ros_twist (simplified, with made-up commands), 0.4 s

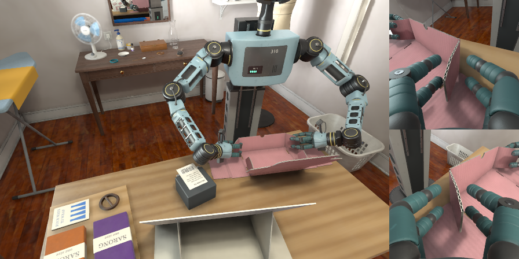R 365 -170 832, -56 72 -41, 68 68 28, 33, tips 19 -25 131, 19 25 131, -19 25 131, -19 -24 131. L 352 117 833, -50 -77 -40, -73 62 -28, 33, tips 19 25 131, 19 -25 131, -19 -25 131, -19 25 131. Base. Camera 1134 -413 1520, -80 6 -60, 9 100 -2

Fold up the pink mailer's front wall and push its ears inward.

right_twist: {linear: {x: 0.027, y: -0.045, z: 0.021}, angular: {x: 0.02, y: 0.01, z: -0.05}}
right_gripper: {position: 0.037}
right_thumb: {thumb_x: 0.000, thumb_y: -0.005, thumb_z: 0.000}
right_index: {index_x: 0.000, index_y: 0.005, index_z: 0.000}
right_middle: {middle_x: 0.000, middle_y: 0.002, middle_z: 0.000}
right_ring: {ring_x: 0.000, ring_y: -0.005, ring_z: 0.000}
left_twist: {linear: {x: 0.025, y: 0.046, z: 0.023}, angular: {x: -0.02, y: 0.02, z: 0.04}}
left_gripper: {position: 0.037}
left_thumb: {thumb_x: 0.000, thumb_y: 0.004, thumb_z: 0.001}
left_index: {index_x: 0.000, index_y: -0.005, index_z: 0.000}
left_middle: {middle_x: 0.000, middle_y: -0.005, middle_z: 0.000}
left_ring: {ring_x: 0.000, ring_y: 0.004, ring_z: -0.001}
cmd_vel: {linear: {x: 0.000, y: 0.000}, angular: {z: 0.000}}
